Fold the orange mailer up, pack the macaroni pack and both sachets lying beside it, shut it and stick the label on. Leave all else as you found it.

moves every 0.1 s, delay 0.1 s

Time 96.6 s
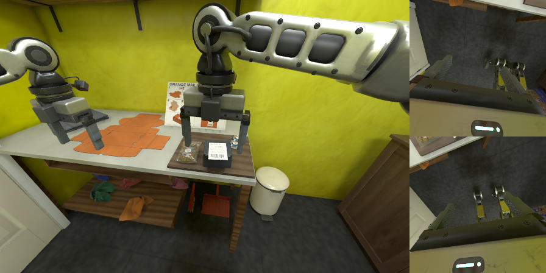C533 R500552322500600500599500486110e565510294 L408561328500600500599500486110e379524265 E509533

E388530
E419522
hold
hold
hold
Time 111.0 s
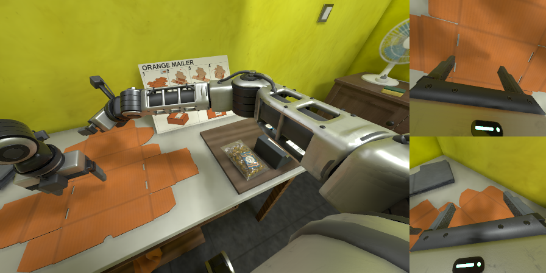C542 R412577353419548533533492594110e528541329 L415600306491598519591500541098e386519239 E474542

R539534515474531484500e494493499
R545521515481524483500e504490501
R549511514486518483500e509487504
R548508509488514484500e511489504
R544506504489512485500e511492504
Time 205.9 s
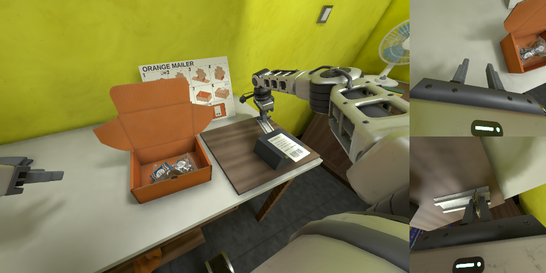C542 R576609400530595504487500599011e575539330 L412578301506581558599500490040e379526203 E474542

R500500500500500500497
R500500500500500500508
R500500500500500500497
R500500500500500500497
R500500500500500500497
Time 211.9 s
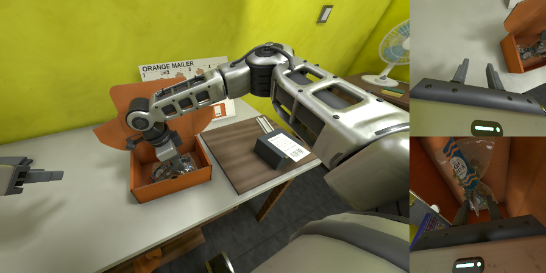C542 R483602328529595511464500593042e535528331 L412577301506581558599500490040e379526203 E474542

R501494500
R503474500
R508456499
R517452498
R521461496
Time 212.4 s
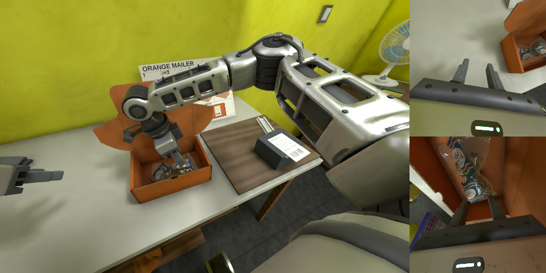C542 R484592328528595511464500593045e538523331 L412577301506581558599500490040e379526203 E474542

R514478497e513484498
Re503493499
hold
hold
hold
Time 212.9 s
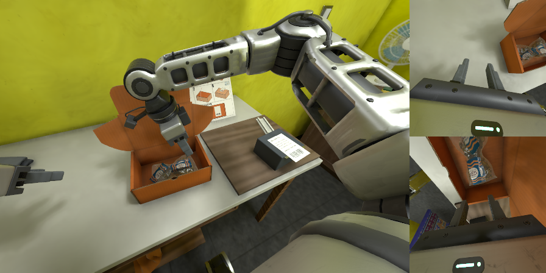C542 R490582327528595511464500593045e545518331 L412578301506581559599500490040e379526203 E474542

hold
B494500495
B480500484
B465501473
L502498499 B457501467
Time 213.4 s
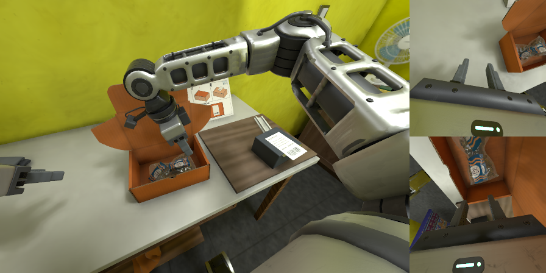C542 R490582327529595511464501593045e545518330 L412578300506581558599500490040e379526203 E474542

R501499499 B460501469
R500500501 B474501479
L499501500
hold
hold
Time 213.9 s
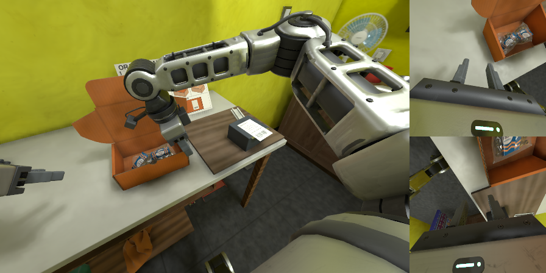C542 R490582327528595511464500593045e544518331 L412578301506581559599500490040e379526204 E474542

hold
R500500499
hold
hold
hold
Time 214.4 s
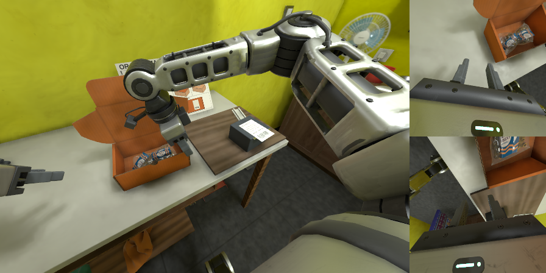C542 R490582327529595511464500593045e545518331 L412578301506581558599500490040e379526203 E474542

R501496510497499507500 L499497506501507499500
R502492521494499513500 L497494512501514499500
R504490527493499516500 L496492516502516499500
R503490526493499517500 L496492516502516499500
R503490525493498517500 L496493515502517498500
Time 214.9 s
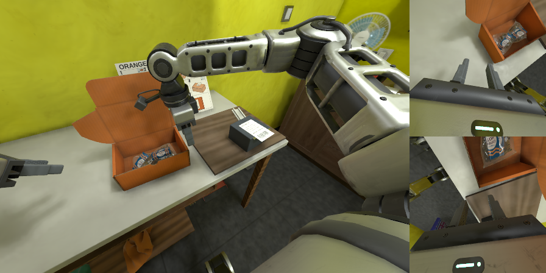C542 R491579336511599503462501593045e555519332 L411575305518580558596499472040e379526205 E474542

R503491525493498516500 L496492515502517498500
R503491525493499516500 L496493515502517499500
R503490525493499516500 L496492515503517499500
R503490525493499516500 L497492516503517499500
R502491525493498516500 L496493516502516499500
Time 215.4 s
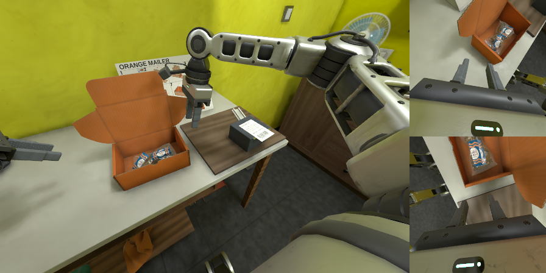C542 R492573349481598490459502591045e569525331 L409571313538577552582498443040e378526212 E474542

R502491526493498517500e511508498 L496493515502516499500e503499524
R503491525493499516500 L496493515502517499500e504499525
R503490525493499516500 L496492515502517499500e505502527
R503490525493499516500 L497493515502517499500e507501530
R502491525493499517500 L497494515502516499500
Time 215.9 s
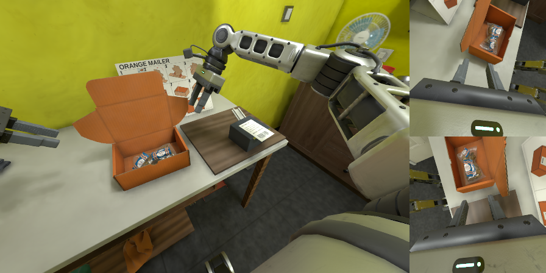C542 R494568364451583475456501590045e574531330 L407567322555574539559499419040e381527229 E474542

R499492524494499516500 L497493516502515499500
R490492528496499511500 L495493526502510499500
R482492530498499505500 L494493533501505499500
R485495520499500502500 L496496524
R494498507
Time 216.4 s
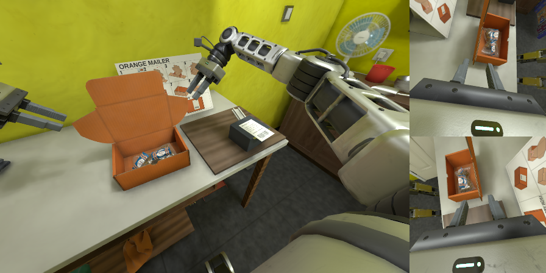C542 R489564377438572468454500589045e563534332 L405564334562572531545499410040e388528245 E474542

hold
hold
hold
hold
R492509496501500500500 L508509504501500500500
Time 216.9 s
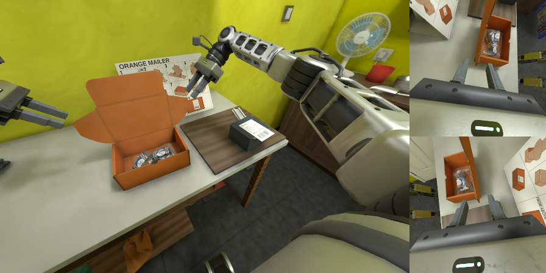C542 R489563377438572469455500589045e559533333 L404563335562572531545500411040e389528248 E474542

R485518492 L516518507501500501500
R481523489501500500500 L520523508501500501500
R483520490502500501500e502508500 L518520508502500501500e501504503
R489512493e502503500 L511513505e501502502
L504504502
